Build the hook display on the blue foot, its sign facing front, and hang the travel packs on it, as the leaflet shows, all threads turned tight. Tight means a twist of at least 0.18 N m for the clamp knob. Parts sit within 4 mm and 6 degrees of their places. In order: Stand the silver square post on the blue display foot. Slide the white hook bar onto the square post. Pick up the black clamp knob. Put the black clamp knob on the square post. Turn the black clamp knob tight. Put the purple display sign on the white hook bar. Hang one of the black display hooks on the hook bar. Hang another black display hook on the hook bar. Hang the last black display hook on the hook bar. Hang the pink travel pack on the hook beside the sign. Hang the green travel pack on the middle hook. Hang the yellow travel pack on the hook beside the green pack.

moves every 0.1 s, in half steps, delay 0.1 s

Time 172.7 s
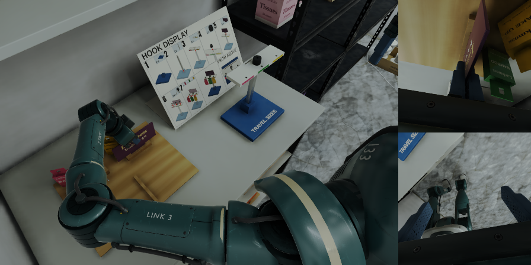C555 R615600374500600499596500529110e685557350 L442671365525593526430499571002e451605281

L532428491
L554426483
L569426478498502499500
L576426476
L576428476
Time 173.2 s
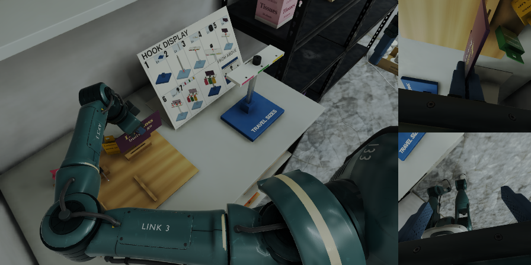C555 R615600374500600499596500529110e685557350 L453653362525593526430499571002e450598274

L578426474
L576426473
L573424473
L569420472
L564418468
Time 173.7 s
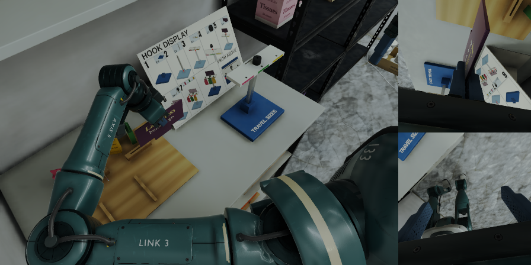C555 R615600374500600499596500529110e685557350 L472634355525593525430499572002e450595268

L558416466
L554414462
L550412461
L544410461e502474507
L542418476
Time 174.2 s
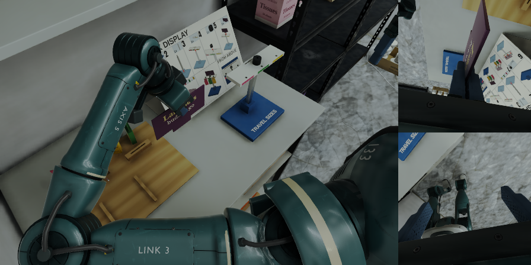C555 R615600374500600499596500529110e685557350 L487611345525593525430499572002e450591267

L546428495
L550452525
L555472555
L557490578
L552508590
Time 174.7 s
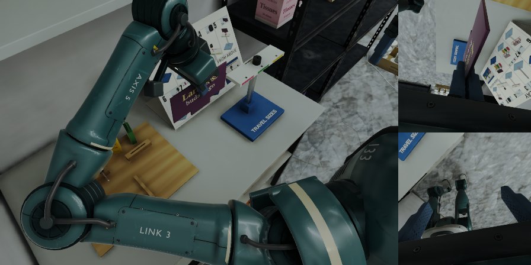C555 R615600374500600499596500529110e685557350 L500596347525594525431500572002e452583279

L548518594500500500500e527482584
L545524597
L544526599
L543528598
L543528598
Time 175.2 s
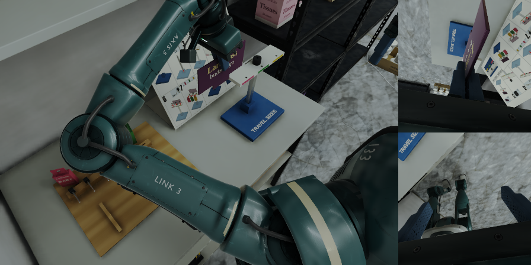C555 R615600374500600499596500529110e685557350 L513600371526594523431501572002e460579302

L543528598500502500500
L543526598
L543528598
L541526596
L539526592
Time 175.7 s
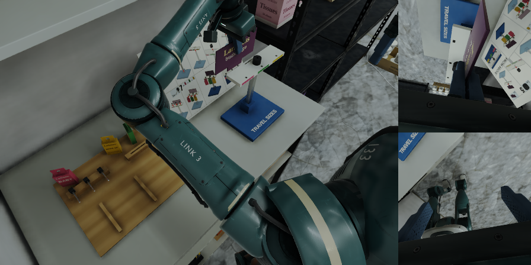C555 R615600374500600499596500529110e685557350 L524606397526594522432502573002e474580323

L533524576
L524522555
L499500502500500500500
L502502501
hold
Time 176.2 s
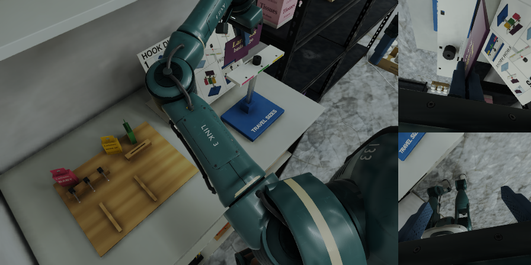C555 R615600374500600499596500529110e685557350 L530610409526594523432502573002e485580332

hold
hold
hold
L502500501
L505500504499500502500
L509502505
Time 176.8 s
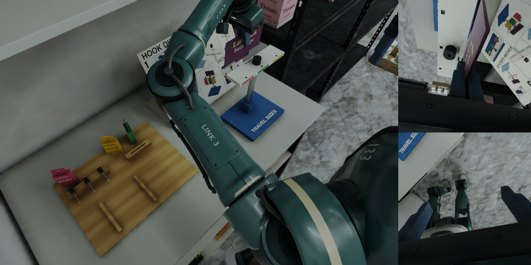C555 R615600374500600499596500529110e685557350 L530610410526594522432502573002e485581332

L510502506497500503500
L510502506
L510502504500500503500
L509502505500500503500
L509502505
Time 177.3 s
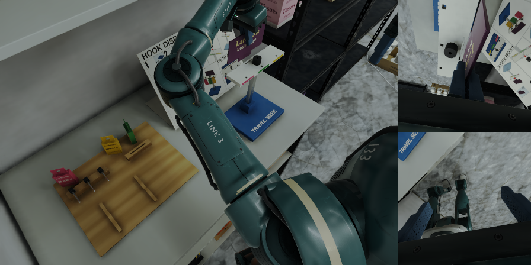C555 R615600374500600499596500529110e685557350 L533611411524595521432501573002e488580334

L510502506497500503500
L510502504
L512502505497500503500
L509502505
L509502505499500502500
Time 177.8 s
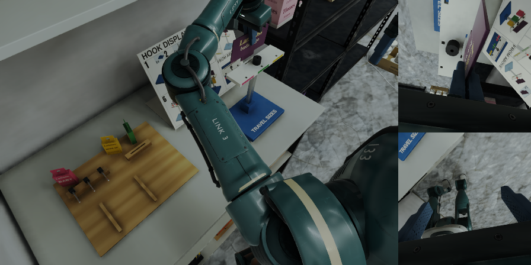C555 R615600374500600499596500529110e685557350 L535612412522596519432501573002e492579336

L509502505500498503500
L510502506
L510502506499500502500
L509502505497500503500
L509504505
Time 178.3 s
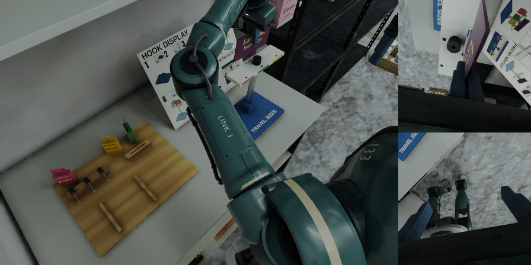C555 R615600374500600499596500529110e685557350 L538612414520596519431500573002e495579338

L507504504
L503506503
L500508500
L500510500
L500508500
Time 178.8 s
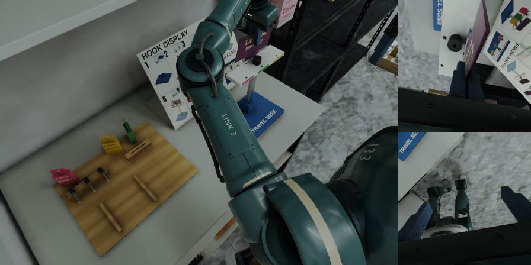C555 R615600374500600499596500529110e685557350 L539614415519596518431500572002e497579339

L501508498
L502506501
L505504504
L505504504501502498500
L500506500503500497500
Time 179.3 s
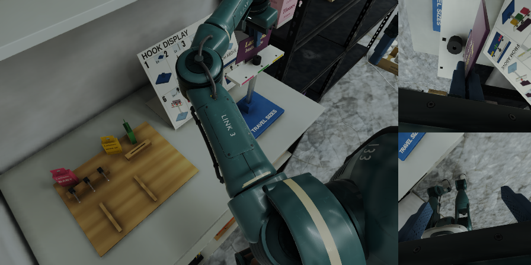C555 R615600374500600499596500529110e685557350 L540615415519596518431500572002e497580339

L497508497505500494500
L495508496507498492500
L495508496507498492500
L495508496505498494500
L497508495505498494500
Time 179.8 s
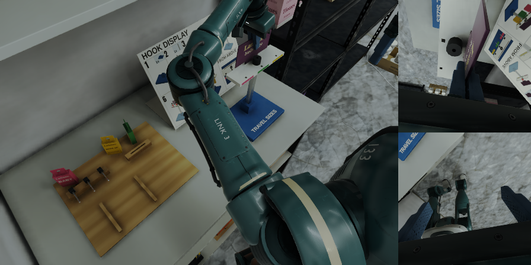C555 R615600374500600499596500529110e685557350 L539617415524594523431500572002e492583337

L497508497
L500508500
L502506501
hold
hold
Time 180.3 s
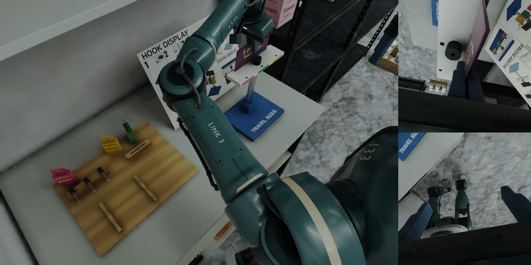C555 R615600374500600499596500529110e685557350 L539619414526593525430500571002e489584336

L498500499500500500532
hold
L500500500
hold
hold
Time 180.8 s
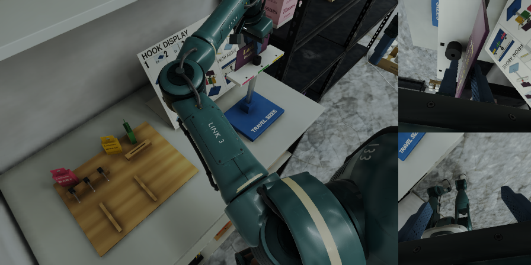C555 R615600374500600499596500529110e685557350 L539619414526593525430500571026e489585336

hold
L498496499
L494478495
L488460490
L483450483
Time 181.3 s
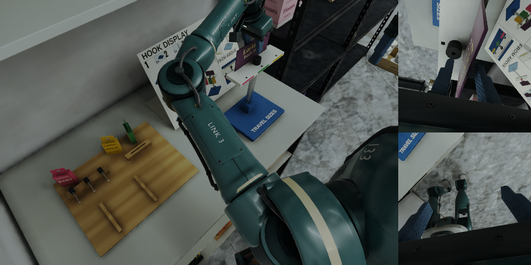C555 R615600374500600499596500529110e685557350 L538617413526593525430500571034e489584336

L477456478500504503500
L466478468499510507500
L454506458499516510500
L438526444500524516500
L425538430500528518500
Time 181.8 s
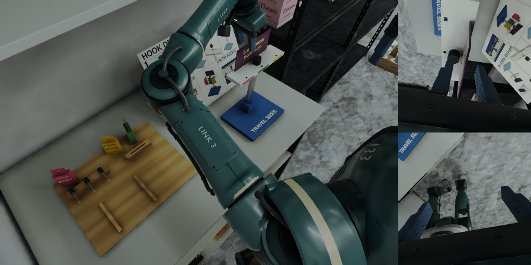C555 R615600374500600499596500529110e685557350 L529611405523595523436496577034e483580331

L421542426499530520500
L421544426499532520500
L419544425499534520500
L421542426499532520500
L419542425499532520500
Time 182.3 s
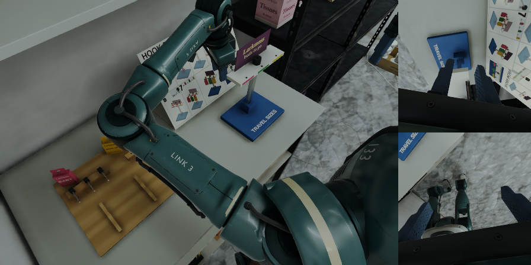C555 R615600374500600499596500529110e685557350 L509622386511598519462487591034e466585315

L419540425499532520500
L420540428499530520500e460510418
L420542428500530521500
L421540429500532521500
L421540426499532520500
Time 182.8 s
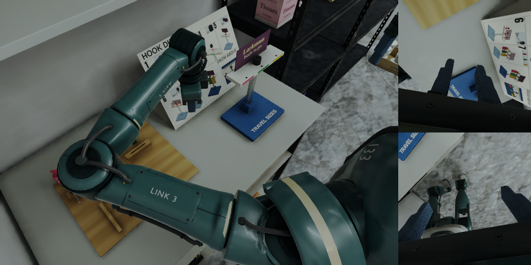C555 R615600374500600499596500529110e685557350 L488633367497598518492482598034e454589294

L420540428499532520500
L420542428500532521500
L420540428500530521500
L418540427500530521500
L420540428499532520500
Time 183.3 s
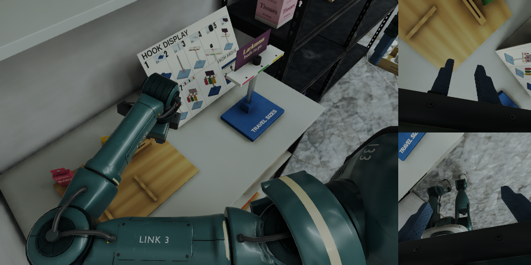C555 R615600374500600499596500529110e685557350 L467643348484597521523483596034e450595269

L420540428499532520500
L423540431500532521500
L420540431500532521500
L416538432499532520500e530500413
L412534440500528518500e530502428
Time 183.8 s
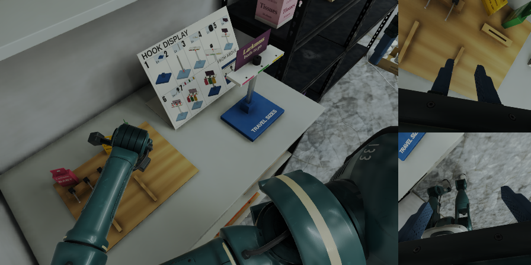C555 R615600374500600499596500529110e685557350 L446654329473593527552490585034e455596242

L407532449501526517500e526500443
L399526458500524516500e519496463
L393520471500520513500e506496487
L391516485499514510500e494500510
L394510501500508506500e484504528
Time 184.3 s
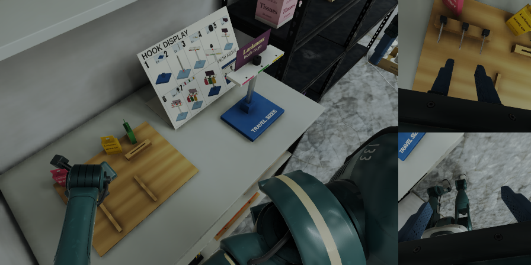C555 R615599374500600499596500529110e685557350 L420661318467589533569498572034e461596230

L405510513500504503500e480504541
L426524515500502503500e479504545
L450542512e482504542
L474550506
L490544502
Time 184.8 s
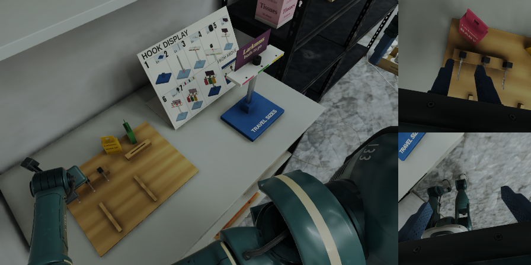C555 R615600374500600499596500529110e685557350 L400668321466588534571500570034e456597240

L499526502
hold
hold
L500502500
L492516506
